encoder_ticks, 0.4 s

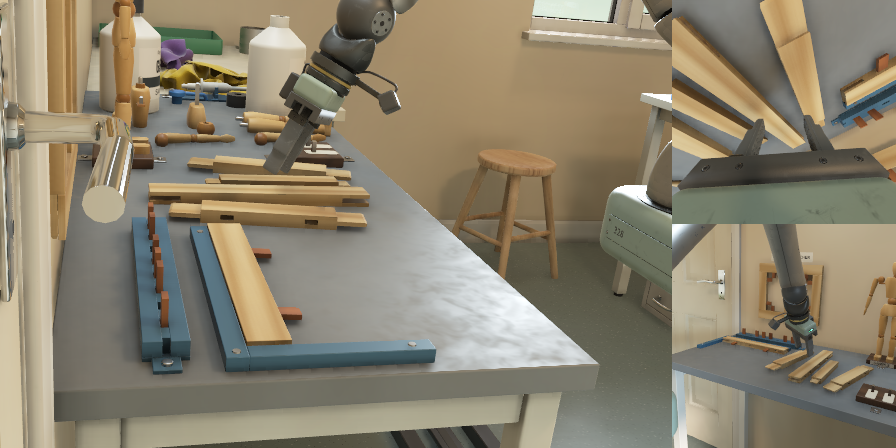R joints 54 38 41 113 -50 17 50, 576 -174 845, 45 0 -90, 42 88 21, 56. Torso joints 457. Camera 799 856 1121, -27 -91 -32, -96 26 9
2665,2481,2516,3334,1474,2242,2612,56,457

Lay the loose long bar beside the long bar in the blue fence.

2757,2578,2630,3268,1405,2391,2286,56,456
